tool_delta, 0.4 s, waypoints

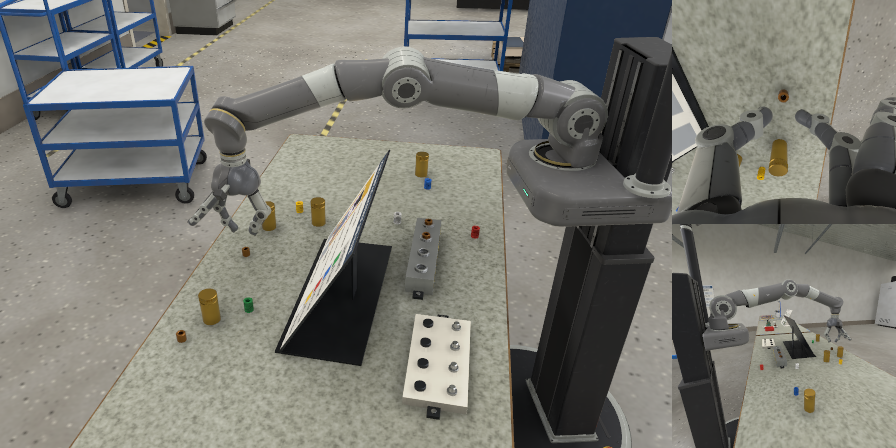R -244 767 1212, 1 100 0, -95 1 31, 31, tips 0 -28 176, 30 122 159, 0 26 178, -30 122 159. Base. Camera 854, -1 54 84, 100 2 0

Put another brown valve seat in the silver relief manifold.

R505499558499501500500t500501500i500503497m500499500r500503497 B500500500
